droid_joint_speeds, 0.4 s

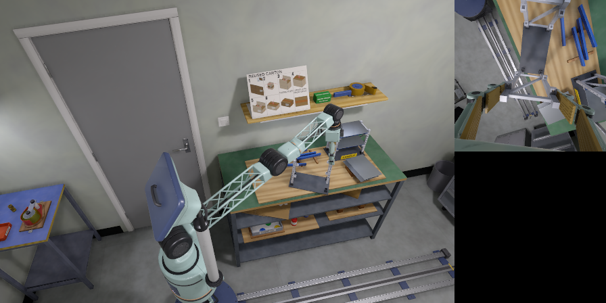R joints 8 -84 13 -7 -104 -127, -1085 197 328, -7 13 -99, -89 -45 0, 126. Torso joints 277. Base. Camera 278 772 1678, -47 -56 -68, -72 69 -8

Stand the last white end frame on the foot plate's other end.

[0.00, 0.11, -0.49, 0.01, 0.35, 0.04, 0.34, 0.001, 0.001, 0.000, 0.000]
